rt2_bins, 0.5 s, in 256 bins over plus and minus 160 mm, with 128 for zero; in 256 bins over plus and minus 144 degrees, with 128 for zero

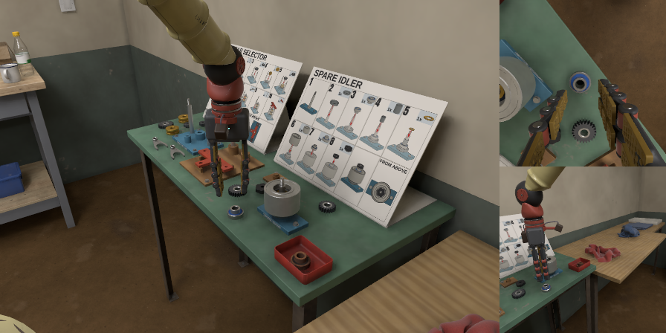R 686 72 86, -1 -1 -100, -52 85 0, 43. Camera 67 -419 548, 72 51 -47, 56 -83 -3

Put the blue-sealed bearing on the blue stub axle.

0 128 128 121 128 128 129 166
